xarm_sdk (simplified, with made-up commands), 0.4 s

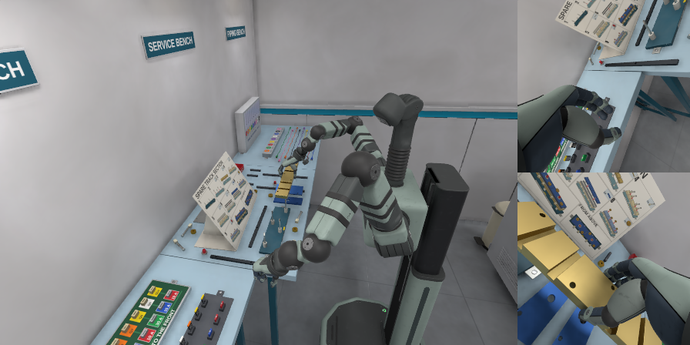R 475 -301 135, 0 0 -100, 100 0 0, 52, tips 14 7 105, 18 71 105, 4 71 105, -11 71 102. L 427 368 151, 0 0 -100, -90 44 0, 22, tips 12 -22 104, 20 -57 105, 5 -57 105, -9 -34 55. Base. Camera 268 927 842, 25 -84 -48, -97 -25 -6
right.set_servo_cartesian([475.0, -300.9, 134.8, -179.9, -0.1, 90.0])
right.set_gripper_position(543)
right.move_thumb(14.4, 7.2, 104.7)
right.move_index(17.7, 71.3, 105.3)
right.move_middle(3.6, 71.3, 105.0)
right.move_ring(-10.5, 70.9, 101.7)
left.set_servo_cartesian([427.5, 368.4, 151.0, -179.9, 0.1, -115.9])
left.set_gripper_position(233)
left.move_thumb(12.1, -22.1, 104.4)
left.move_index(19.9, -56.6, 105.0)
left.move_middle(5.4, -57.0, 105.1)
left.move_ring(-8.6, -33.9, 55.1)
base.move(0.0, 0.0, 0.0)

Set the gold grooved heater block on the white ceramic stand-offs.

right.set_servo_cartesian([476.6, -289.7, 135.3, -179.8, -0.2, 90.0])
right.set_gripper_position(384)
right.move_thumb(15.4, 52.1, 89.7)
right.move_index(16.6, 45.2, 100.1)
right.move_middle(3.3, 57.6, 102.1)
right.move_ring(-10.3, 65.5, 101.6)
left.set_servo_cartesian([428.9, 367.8, 150.3, -180.1, 0.0, -115.9])
left.set_gripper_position(234)
left.move_thumb(12.2, -22.0, 104.4)
left.move_middle(5.4, -56.9, 105.1)
left.move_ring(-8.6, -33.9, 55.2)
